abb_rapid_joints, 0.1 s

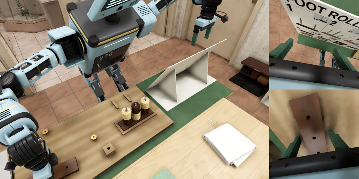R joints 129 71 -101 74 -86 85 -74, 522 -570 35, 0 0 -100, -97 23 0, 76. L joints 4 131 41 99 125 -89 33, 483 343 252, 0 0 -100, 0 -100 0, 110. Torso joints 323. Base. Camera 900 -457 702, -56 44 -71, 64 77 -2
T_ROB_R: MoveAbsJ [129.1,71.0,-101.4,74.3,-86.3,85.3,-73.8], vmax, fine, tool0;
T_ROB_R: g_MoveTo 75.9;
T_ROB_L: MoveAbsJ [3.5,131.1,41.2,98.8,125.4,-88.8,32.9], vmax, fine, tool0;
T_ROB_L: g_MoveTo 110.0;
Set_torso [323.3];
Set_base [0.0,0.0,0.0];

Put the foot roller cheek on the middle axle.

T_ROB_R: MoveAbsJ [129.1,70.9,-101.4,74.3,-86.4,85.4,-73.6], vmax, fine, tool0;
T_ROB_R: g_MoveTo 35.9;
Set_base [-0.1,-0.2,0.0];
